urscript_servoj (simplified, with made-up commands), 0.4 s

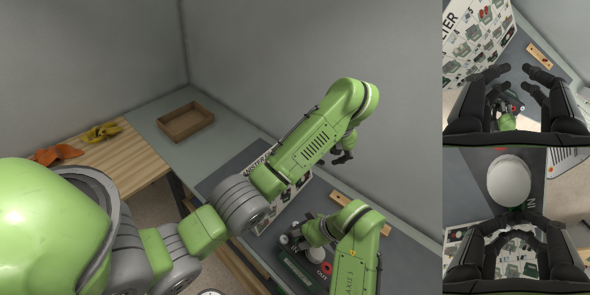R joints -9 -39 70 85 143 135 -5, 413 -90 979, 12 25 -96, -86 52 3, 7, tips 19 -9 143, 18 14 145, -18 4 144, -18 -4 144. L joints -28 22 70 34 130 134 -94, 597 -80 1172, 30 -16 -94, 26 -93 24, 18, tips 19 17 147, 18 -17 147, -18 -17 147, -18 17 146. Torso joints 791. Base. Camera 104 34 1636, 60 31 -74, 46 -89 0
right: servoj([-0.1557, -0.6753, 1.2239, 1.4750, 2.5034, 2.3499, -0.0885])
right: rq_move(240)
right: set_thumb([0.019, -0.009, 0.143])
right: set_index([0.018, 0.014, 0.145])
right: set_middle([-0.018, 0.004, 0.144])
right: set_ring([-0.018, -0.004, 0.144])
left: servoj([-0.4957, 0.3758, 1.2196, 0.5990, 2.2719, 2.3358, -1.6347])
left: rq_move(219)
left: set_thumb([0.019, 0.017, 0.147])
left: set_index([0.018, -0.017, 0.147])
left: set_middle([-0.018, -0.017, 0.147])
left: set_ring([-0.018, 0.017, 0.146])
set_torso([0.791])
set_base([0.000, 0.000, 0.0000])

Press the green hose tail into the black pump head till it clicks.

right: servoj([-0.1618, -0.6779, 1.2301, 1.4790, 2.4932, 2.3514, -0.0862])
right: rq_move(232)
right: set_thumb([0.019, -0.012, 0.143])
right: set_index([0.018, 0.017, 0.145])
right: set_middle([-0.018, 0.006, 0.144])
right: set_ring([-0.018, -0.006, 0.145])
left: servoj([-0.4954, 0.3766, 1.2162, 0.5995, 2.2741, 2.3330, -1.6329])
left: rq_move(218)
left: set_ring([-0.018, 0.016, 0.146])
set_base([0.000, 0.000, -0.0002])
